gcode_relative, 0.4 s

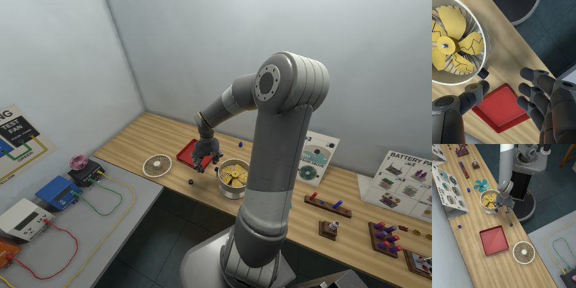R 504 -80 203, 1 2 -100, 12 99 2, 53, tips 0 -39 176, 30 37 178, 0 37 178, -30 37 178. Base. Head -27 46. Camera 12 120 891, 62 -31 -72, -45 -89 0

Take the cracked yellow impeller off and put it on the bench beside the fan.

G91 G1 X-52.5 Y-81.2 Z0.6 A0.4 B-0.1 C-0.7 S52.9
